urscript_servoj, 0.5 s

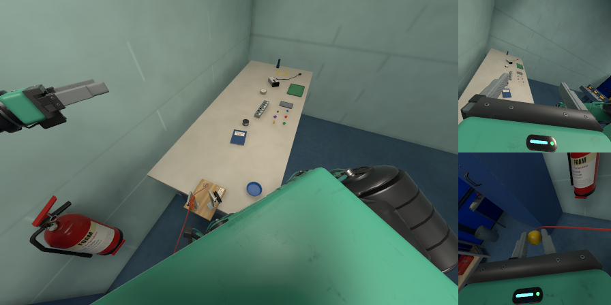R joints 22 31 -88 123 23 -33 -156, 220 107 1000, 1 86 -52, 91 -23 -36, 29. L joints 56 43 -36 122 -84 42 6, 541 58 1492, 29 -95 -7, -91 -30 29, 110. Torso joints 882. Camera 120 -37 1666, 54 -31 -79, -50 -87 0
servoj([0.3804, 0.5496, -1.5402, 2.1421, 0.3980, -0.5709, -2.7175]) # right
rq_move(188) # right
servoj([0.9824, 0.7540, -0.6224, 2.1228, -1.4707, 0.7269, 0.1036]) # left
rq_move(0) # left
set_torso([0.882])

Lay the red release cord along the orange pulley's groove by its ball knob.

servoj([0.0046, 0.5011, -1.2933, 1.8651, -0.1066, -0.3262, -2.4999]) # right
rq_move(197) # right
servoj([0.9815, 0.7542, -0.6222, 2.1217, -1.4698, 0.7268, 0.1017]) # left
